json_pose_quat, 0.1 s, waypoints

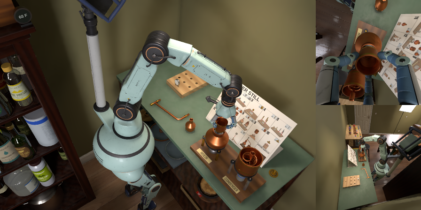R 318 -319 1122, 0 1 -100, 99 -17 0, 50, tips 0 -33 146, 29 16 146, -28 17 146. Base. Camera -386 -792 2157, 38 54 -75, 82 -57 0
{"arm": {"position": [0.318, -0.319, 1.122], "rotation": [0.006, -0.765, -0.644, -0.004], "gripper": 0.050, "thumb": [0.000, -0.033, 0.146], "index": [0.029, 0.016, 0.146], "middle": [-0.028, 0.017, 0.146]}, "base": [0.000, 0.000, 0.000]}

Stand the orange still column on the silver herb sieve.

{"arm": {"position": [0.318, -0.319, 1.114], "rotation": [0.009, -0.765, -0.644, -0.006], "gripper": 0.036, "thumb": [0.000, -0.018, 0.141], "index": [0.010, 0.006, 0.139], "middle": [-0.009, 0.007, 0.139]}}
